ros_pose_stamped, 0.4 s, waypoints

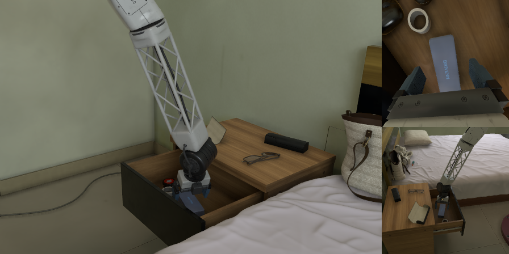R 866 238 55, -7 38 -92, 98 19 0, 93. Camera 698 -898 720, 14 93 -35, 99 -14 1
pose: {position: {x: 0.8661, y: 0.2375, z: 0.0554}, orientation: {x: -0.622, y: -0.757, z: -0.128, w: 0.153}}
gripper: {position: 0.0935}

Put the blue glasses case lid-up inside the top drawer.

pose: {position: {x: 0.8673, y: 0.2314, z: 0.1643}, orientation: {x: -0.622, y: -0.757, z: -0.127, w: 0.154}}
